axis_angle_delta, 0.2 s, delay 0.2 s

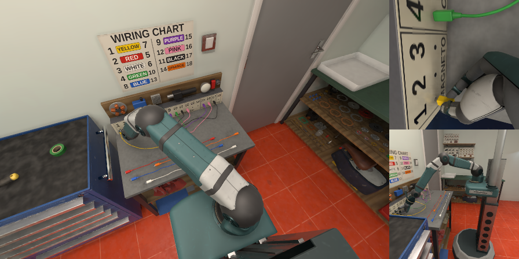R 689 399 49, 66 70 -26, 2 -36 -93, 0, tips 15 38 124, 16 58 125, 6 45 63. Base. Camera 9 150 828, 57 -19 -80, -32 -95 0

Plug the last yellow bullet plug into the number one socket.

position: 1.8 0.3 0.6; rotation: -0.57 -0.82 0.00 0.4; gripper: 0.0; thumb: 0.4 3.0 -1.5; index: 0.6 -3.0 -1.5; middle: 0.0 0.0 0.0
base: 0.0 0.0 0.0
